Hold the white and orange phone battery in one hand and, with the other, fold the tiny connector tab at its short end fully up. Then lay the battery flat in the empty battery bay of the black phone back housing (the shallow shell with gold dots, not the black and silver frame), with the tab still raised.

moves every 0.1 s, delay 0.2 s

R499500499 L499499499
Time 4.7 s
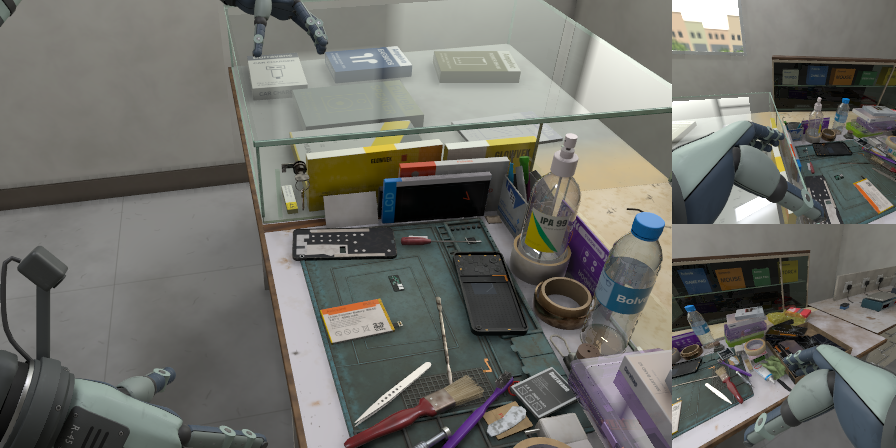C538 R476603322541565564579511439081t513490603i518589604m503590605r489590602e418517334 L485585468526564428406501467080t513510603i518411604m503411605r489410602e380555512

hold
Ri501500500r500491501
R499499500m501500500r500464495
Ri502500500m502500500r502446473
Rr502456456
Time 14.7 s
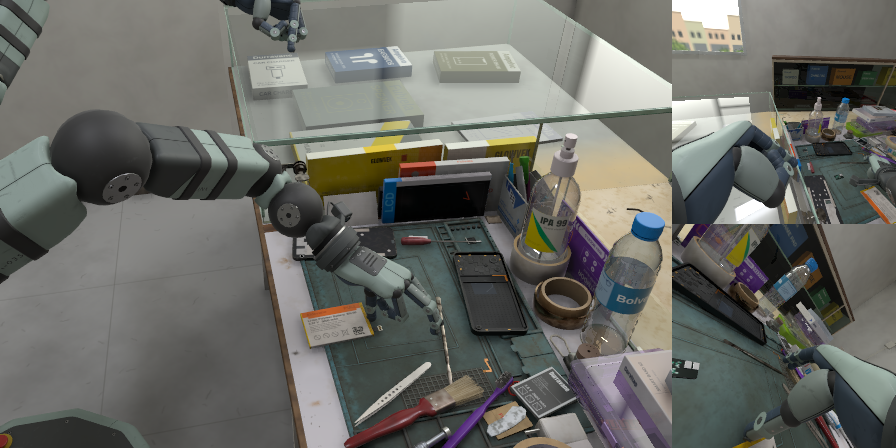C538 R522648390530594483582466453081t514491604i520589604m505590605r491534556e444575374 L485585468526564428406501467000t518463567i515460605m505463562r492466556e380568507

R496496499
R496491499500501500500t497497499
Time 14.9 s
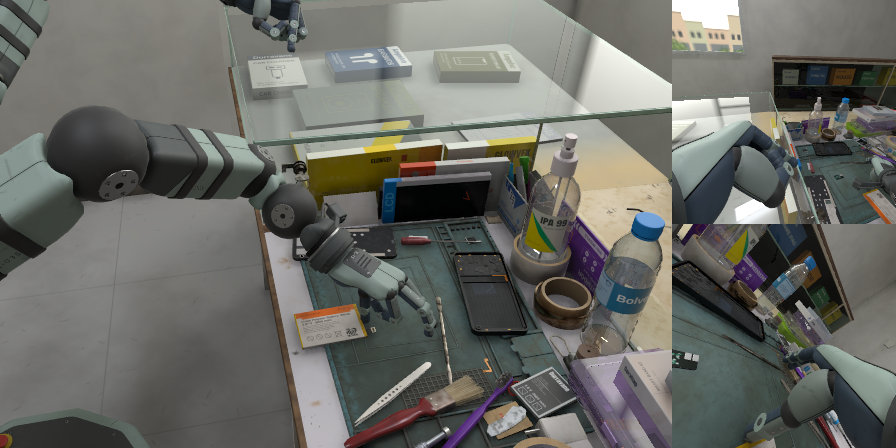C538 R521648389530594483582466453081t514491604i520589604m505590605r491534556e444574374 L485585468526564428406501467000t518463567i515460605m505463562r492466556e380568507

R492489499502505501500
R487491500504509502500t500502501i500496501m500498500
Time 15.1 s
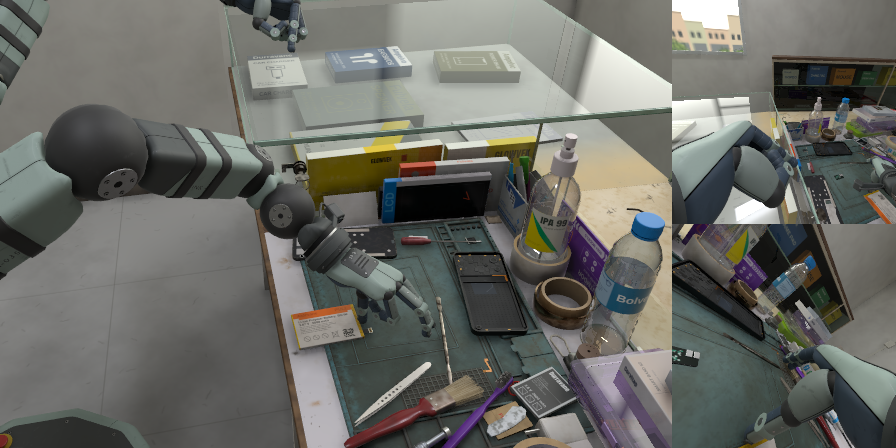C538 R520647389529594483581466453081t512489603i520589604m505590605r491534556e444573374 L485585468526564428406501467000t518463567i515460605m505463562r492466556e380568507

R483493500506513503500t501506502i500495501m500495500
R480496500506515504500
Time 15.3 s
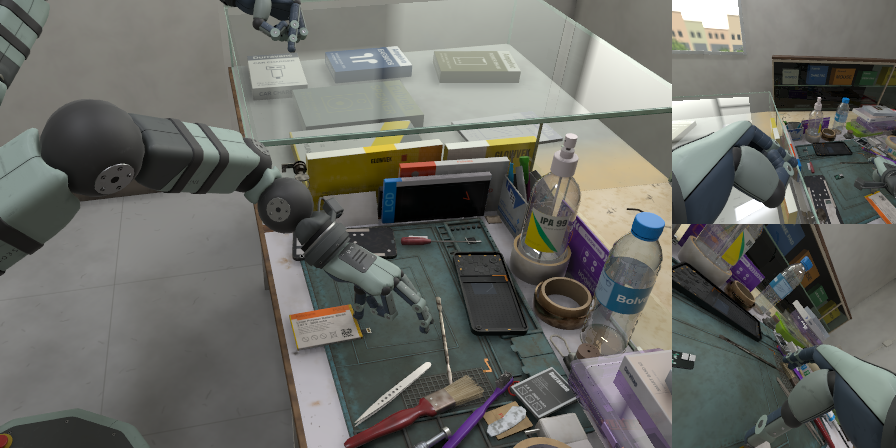C538 R518645389528595484580468449081t511488603i520589604m505590605r491534556e443572374 L485585468526564428406501467000t518463567i515460605m505463562r492466556e380568507

R479498500507515504500t501504501i500498500m500496500e494500511
R478500499507515504500t501503501i500499500m500499500e492498512
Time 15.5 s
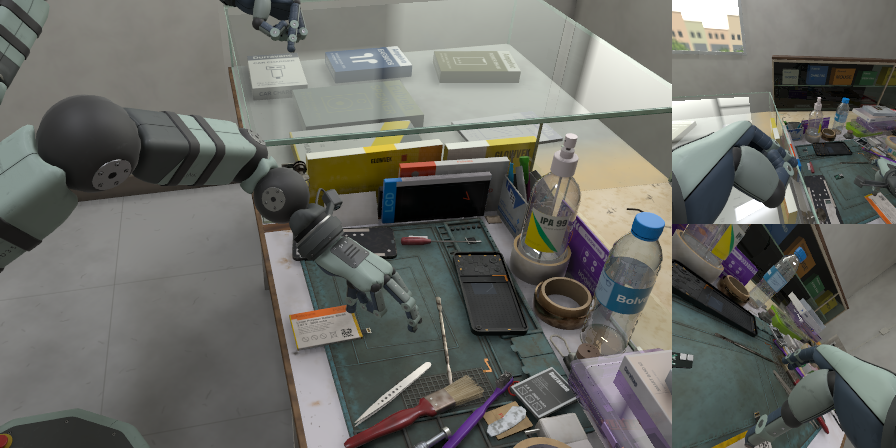C538 R515644390524596485575472440081t511491604i520585605m505587605r491534556e442572376 L485585468526564428406501467000t518463567i515460605m505463562r492466556e380568507

R478500498507516504500t501508502i500496501m500497501r500500499e492497510
R478500498506516504500t500501500i500499500m500499500r501500500e492498509
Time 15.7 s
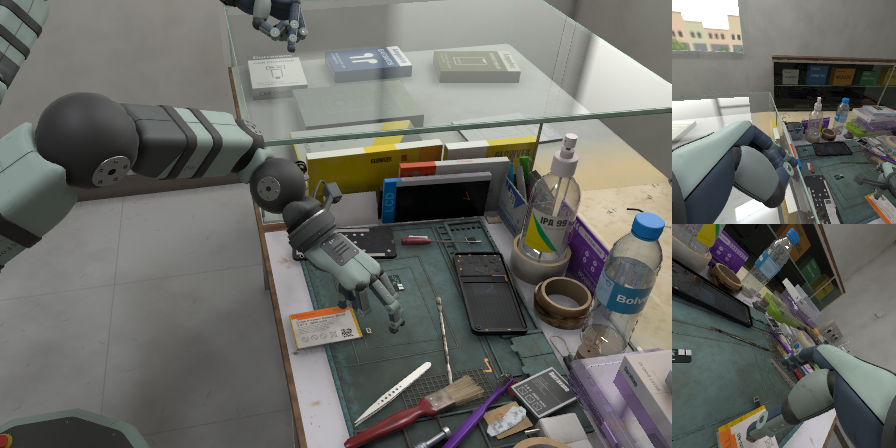C538 R510644390520597488569477431077t512494605i520584605m505584605r491534556e440571377 L485585468526564428406501467000t518463567i515460605m505463562r492466556e380568507

R478501499507515504500i500501500e494498507
R478502499507515505500t500497499e495498505
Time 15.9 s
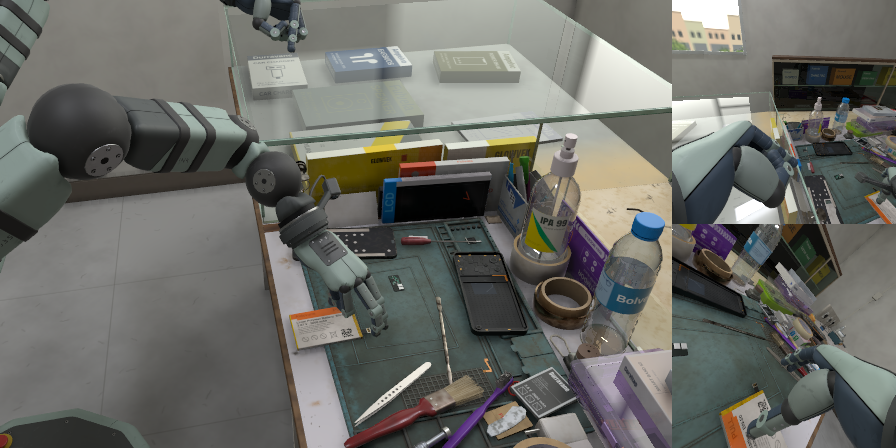C538 R506644390516598490561483422073t513497605i520582606m505583606r491534555e439570379 L485585468526564428406501467000t518463567i515460605m505463562r492466556e380568507

R478503499507515505500e495497504
R479503499506515504500r499500500e495497504
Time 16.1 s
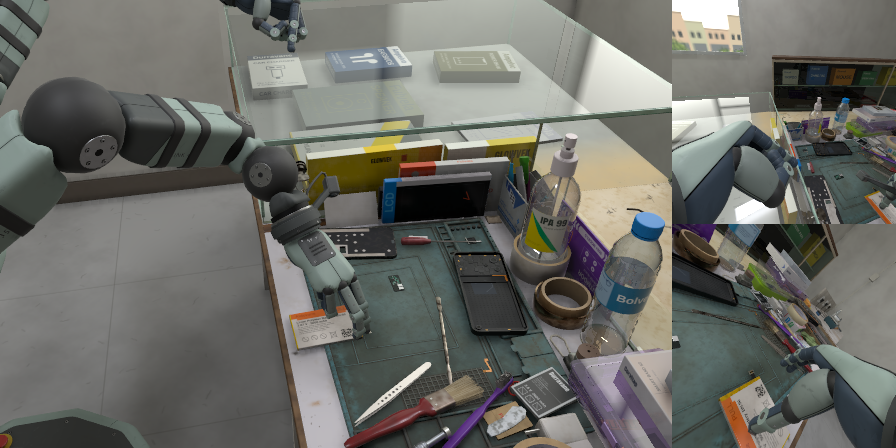C538 R501644390512599494552488416074t512496605i520583606m505583605r492534556e437569380 L485585468526564428406501467000t518463567i515460605m505463562r492466556e380568507

R482502499505512503500e497498502
R487501498504509502500e498498501
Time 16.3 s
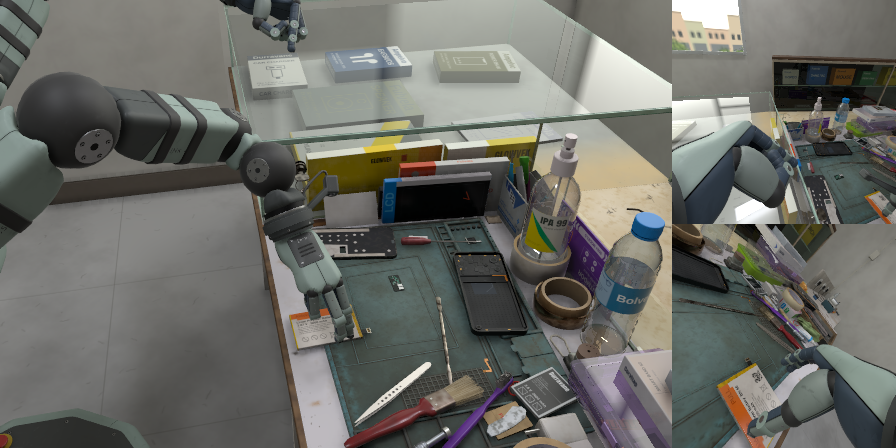C538 R497645390508600497543494410076t512495605i520584605m505583605r492534556e436568380 L485585468526564428406501467000t518463567i515460605m505463562r492466556e380568507

R493501498502505502500
hold
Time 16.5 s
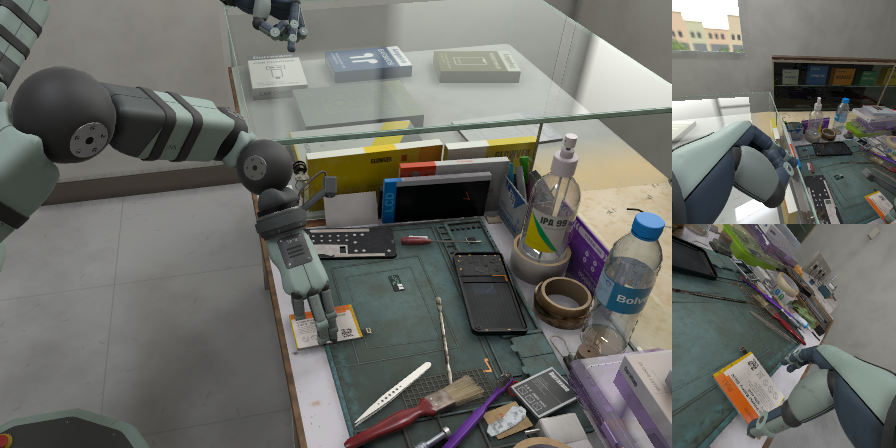C538 R493646390506600500535498407076t512495605i520584605m505583605r491534556e436567380 L485585468526564428406501467000t518463567i515460605m505463562r492466556e380568507

hold
hold
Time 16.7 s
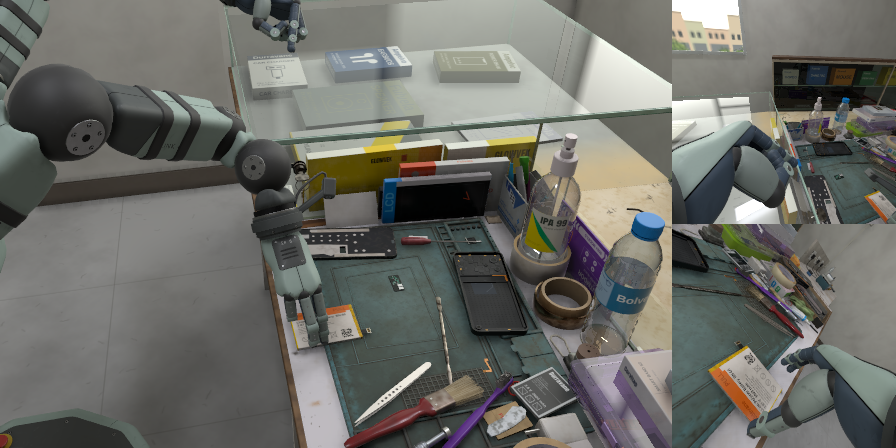C538 R492646390505600501533499405076t512495605i520584605m505583605r491534556e436567380 L485585468526564428406501467000t518463567i515460605m505463562r492466556e380568507

hold
hold
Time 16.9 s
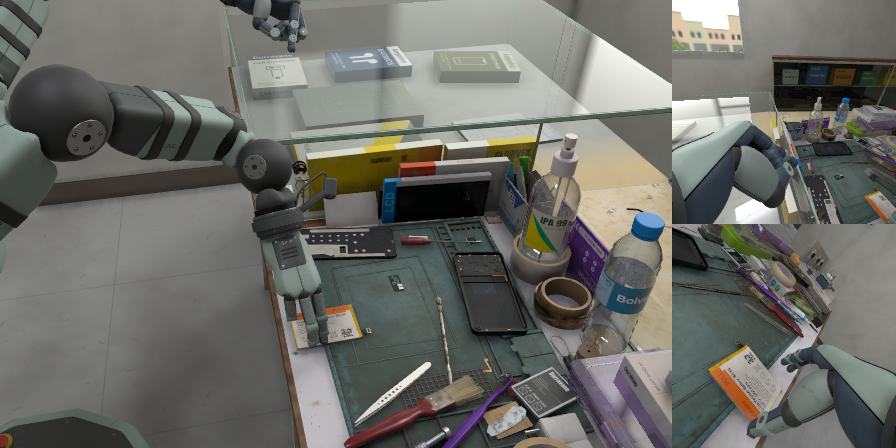C538 R492646390505600500533499406076t512495605i520584605m505583605r491534556e436567380 L485585468526564428406501467000t518463567i515460605m505463562r492466556e380568507

R498499497
hold
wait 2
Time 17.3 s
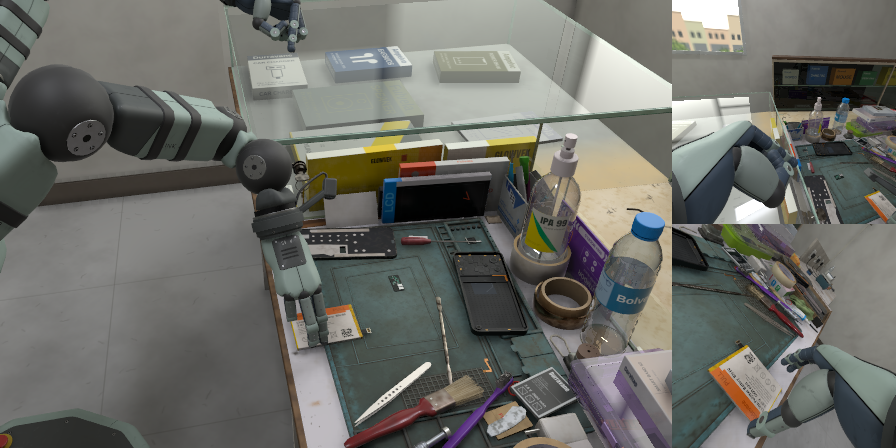C538 R492646390505600500533499406076t512495605i520584605m505583605r491534556e436567380 L485585468526564428406501467000t518463567i515460605m505463562r492466556e380568507

R499504499500502500500t500501500i500499500m500499500
R499508500500503500500t500503500
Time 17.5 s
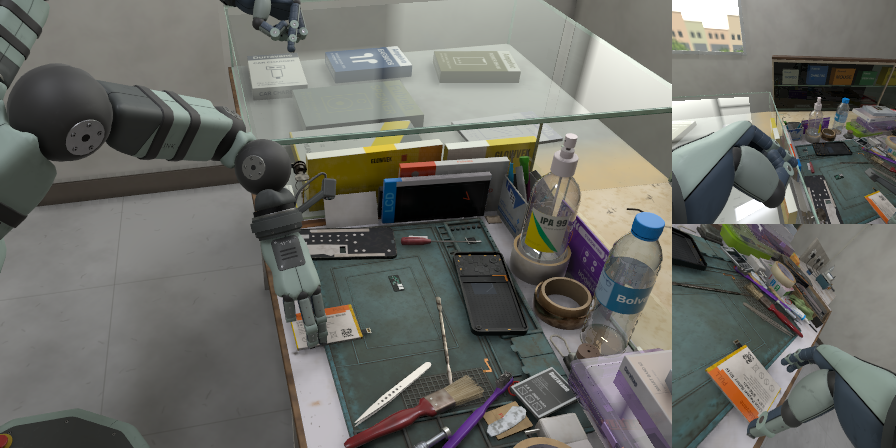C538 R492646390505600501533499405076t512495605i520584605m505583605r491534556e436567380 L485585468526564428406501467000t518463567i515460605m505463562r492466556e380568507

R499511500500504500500t500509501i500496501m500495500r500500498
R499511500501505500500t500501500i501500500m500499500r501500500
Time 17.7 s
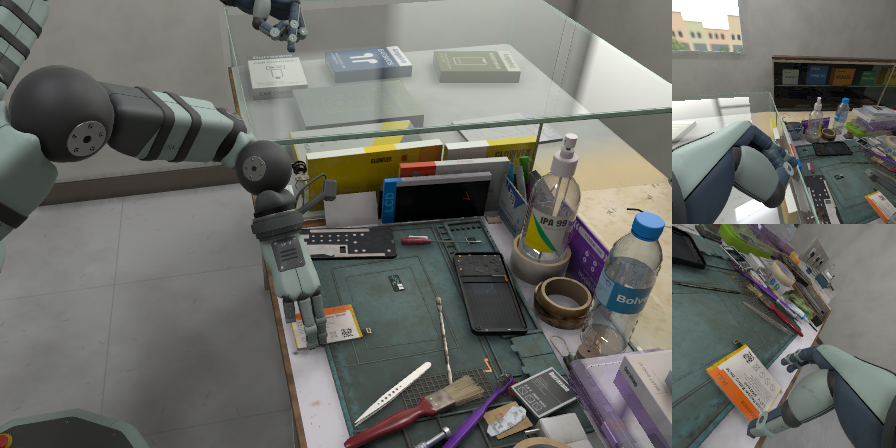C538 R492647390505600500531499405074t512496605i520583606m505583605r491534556e436568381 L485585468526564428406501467000t518463567i515460605m505463562r492466556e380568507

R498509500501505500500t500498500i500499500
R498507500500503499500t500496499i500501499r500500501
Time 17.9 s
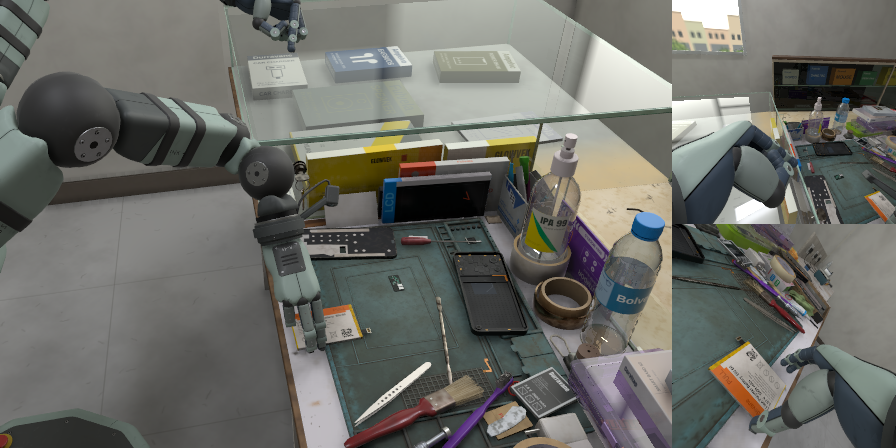C538 R492650390505600500528499404067t513501605i520581606m505580605r491534555e437570381 L485585468526564428406501467000t518463567i515460605m505463562r492466556e380568507

R499505499500502499500
R499504499
